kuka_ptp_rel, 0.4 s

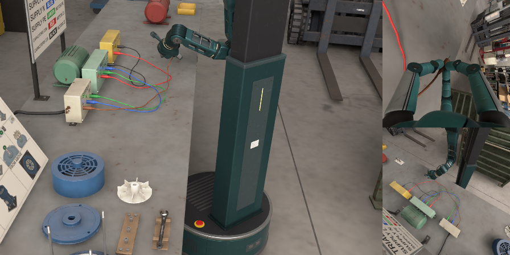R joints -65 -15 130 -42 -91 148, 323 80 85, 53 -66 -53, -51 -75 42, 7, tips 0 -15 151, 6 4 149, -12 7 152. Torso joints 713. Base. Camera -1280 1260 815, 67 -55 -49, -61 -79 5

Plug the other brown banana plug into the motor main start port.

PTP_REL {A1 3.81, A2 3.95, A3 1.68, A4 11.84, A5 5.26, A6 -16.06}
GRIP(0.0)
